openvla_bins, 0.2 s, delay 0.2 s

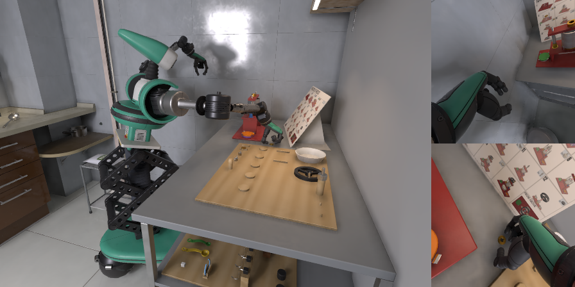R 293 7 1268, -7 94 33, 97 -1 23, 22, tips 17 21 106, 17 73 107, 7 43 74, -10 41 65, -22 39 59. L -95 -462 1588, 5 93 37, -89 21 -41, 28, tips 16 -25 124, 24 -68 126, 6 -68 125, -10 -40 66, -22 -39 59. Base. Camera 447, 0 -94 -35

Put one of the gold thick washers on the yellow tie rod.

128 127 128 129 130 123 61 128 128 128 128 128 128 128 128 128 128 128 128 128 128 128 128 128 128 128 128 128 75 128 128 128 128 128 128 128 128 128 128 128 128 128 128 128 128 128 128
